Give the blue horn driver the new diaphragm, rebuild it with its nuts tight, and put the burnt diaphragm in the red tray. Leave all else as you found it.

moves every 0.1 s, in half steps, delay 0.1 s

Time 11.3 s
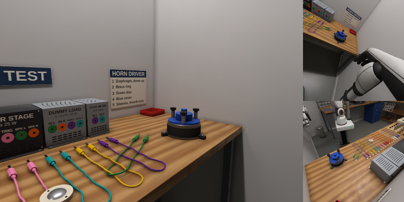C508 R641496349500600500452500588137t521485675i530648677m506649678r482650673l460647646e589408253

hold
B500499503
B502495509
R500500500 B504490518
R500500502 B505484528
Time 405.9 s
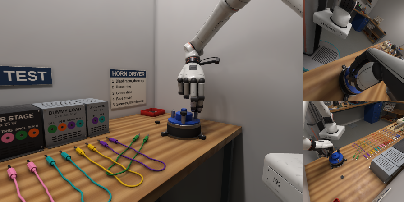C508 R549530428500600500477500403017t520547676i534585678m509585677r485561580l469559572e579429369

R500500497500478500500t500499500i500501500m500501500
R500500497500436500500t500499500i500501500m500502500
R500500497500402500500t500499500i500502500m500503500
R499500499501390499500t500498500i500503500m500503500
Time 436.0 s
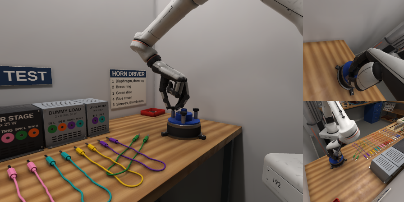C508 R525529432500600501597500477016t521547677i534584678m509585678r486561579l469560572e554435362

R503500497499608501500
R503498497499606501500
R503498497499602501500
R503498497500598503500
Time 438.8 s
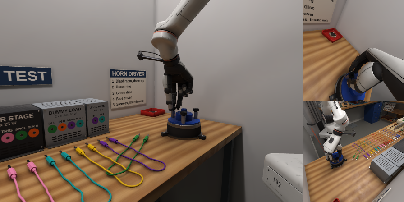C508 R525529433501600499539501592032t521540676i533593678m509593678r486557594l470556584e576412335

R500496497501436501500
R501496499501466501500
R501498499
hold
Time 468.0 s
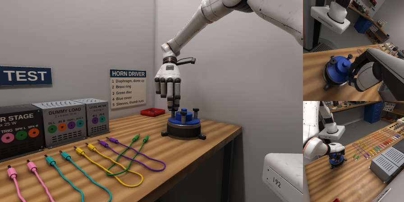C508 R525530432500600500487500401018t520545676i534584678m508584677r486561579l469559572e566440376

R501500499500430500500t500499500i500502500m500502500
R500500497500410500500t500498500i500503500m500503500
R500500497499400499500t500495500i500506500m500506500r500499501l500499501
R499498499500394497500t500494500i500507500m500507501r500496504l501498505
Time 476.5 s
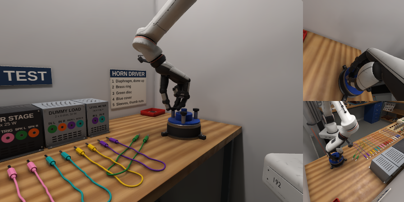C508 R525530432500600500593500536019t521545677i534585678m509585679r486557594l469555585e561422349

Rt502524492i498490497m500490496r500500496
Rt502522493r500500496l501501496
R503496497500498500500t502523493m499490496r500500496l501501497
Ri499491497r500500496l501501497
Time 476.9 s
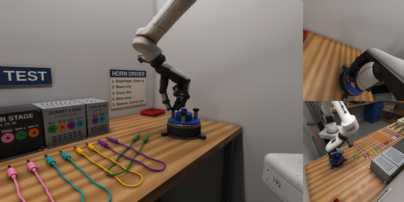C508 R525530432500600500593500536016t521547676i533584677m509584677r486557589l470556580e561423349

Rr500501496l500501497
R504498499500526500500r500501496l500501497
R504498499500570500500
R504498499500600500500r499501496l500501497
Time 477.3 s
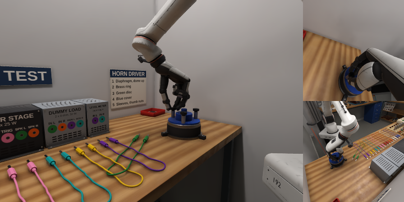C508 R525530432500600500595500530016t521547676i534584677m508584677r486558584l470558576e560424350

R504498499500610500500
R504498499499612501500
R503498497499610501500r500502499l500501499
R504498496499610501500
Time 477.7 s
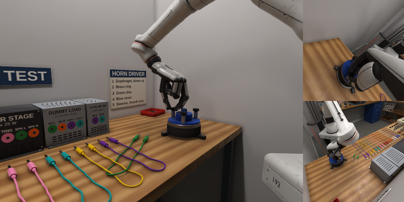C508 R525530433500600501589500454015t517548676i534583677m508585677r486558581l469559573e554437365

R504498496499608501500t508522493r500502499l500500499
R503498494499606501500
R500498494500600503500t511522493i498494498m500488495r499501499
R499498496500590503500
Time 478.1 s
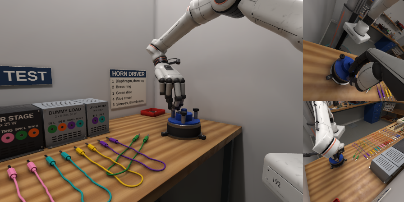C508 R525530433501600501530500404015t515548676i534581676m508586678r486560580l469560572e560444375

R502496496498556504500t513522493i498493498
hold
hold
Rt515522493
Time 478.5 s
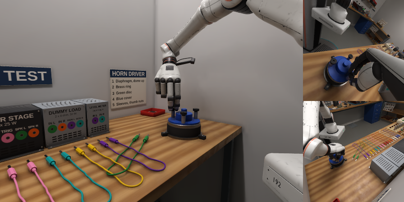C508 R525530433501600500488500401014t514548675i534582677m509585677r485561579l468559572e566441376

Rt512517495i498494498m499491496
Rt504506499i499498499m500497499
Rt500499500i500501500m500501500
Rt500499500i500502500m500501500
R500494497t501499500i500502500m500502500
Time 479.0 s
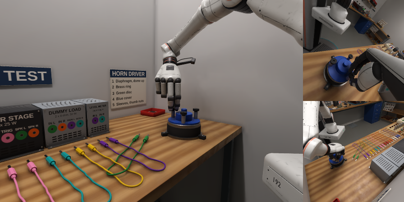C508 R525530433500600500488500401016t513547676i534583677m509585678r485561579l468559572e566440376

R501476499t501498500i500502500m500503500
R503454500500496500500t503495500i500506500m500506500r500499502l500499502
R510436499500476500500t505489501i500512501m500511500
R518432499500454500500t505485501i500516501m500515500r500497508l501497507
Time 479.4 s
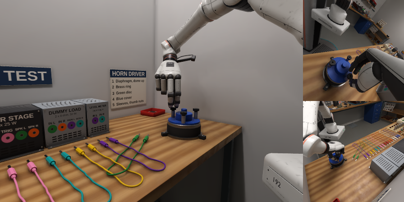C508 R525526433500600500488500401021t514545676i534586677m509588678r485561579l468559572e566439375

R528442501500442500500t504483500i500518500m500517500r500498506l501499504
R538454502500438497500t503483500i500518500m500517500l501498507
R547466503500436497500t502483500i500518500m500517500r500500503l501499506
R552476500499432496500t501482500i500517500m500517500r500500503
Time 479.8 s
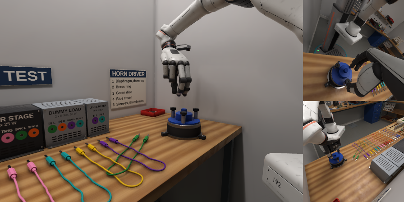C508 R531512433498600500528501404065t520524676i534609678m509610678r486558587l469557579e565437372

R557482499499428496500t501482500i499517500m500517500r500500503
R555486497499430496500t500482500i499517500m500517500r500500503l501500501
R560488496500428497500t500483500i500517500m500517500r500500503l501500501
R561492495500428497500t500484499i500514500m500517500r500500503
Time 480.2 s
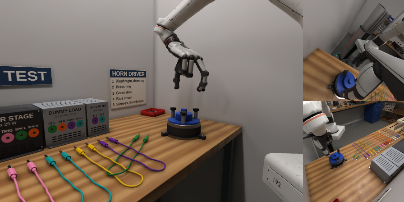C508 R542508434499600500572501431111t521500677i533633678m509632678r486558591l469556584e566430364

R560494493500434497500i500508500
R561496492500436497500i500505499
R557498490500446497500
R550498489500458497500
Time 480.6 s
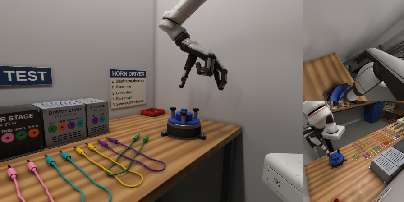C508 R554507433499600499595501470137t521485675i534647678m509649678r486558594l470556585e574418350

R541498491501468499500
R530498491501480499500
R517500495500490497500
R506500497
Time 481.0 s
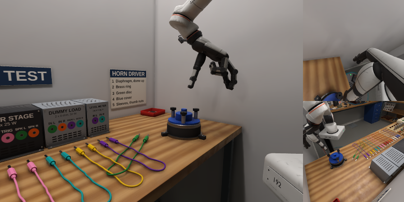C508 R564507431499600499600501500137t521485675i534649677m509649678r486558594l470556585e580413340

R501500499501500499500
hold
hold
hold
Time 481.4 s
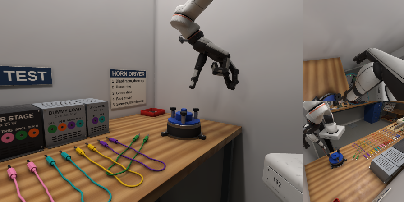C508 R565507431500600500600500501137t521485675i534649677m509649678r486558594l470556585e580413340

hold
hold
hold
hold
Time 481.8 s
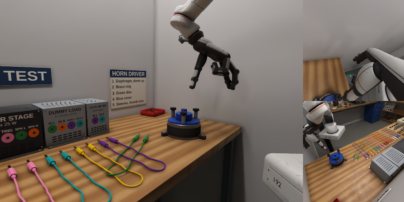C508 R565507431500600500600500501137t521485675i534649677m509649678r486558594l470556585e580413340

hold
hold
hold
hold
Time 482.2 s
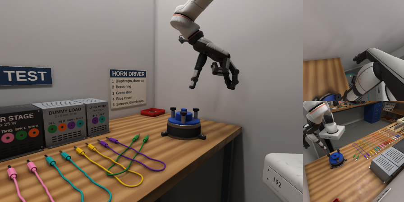C508 R565507431500600500600500501137t521485675i534649677m509649678r486558594l470556585e580413340

done
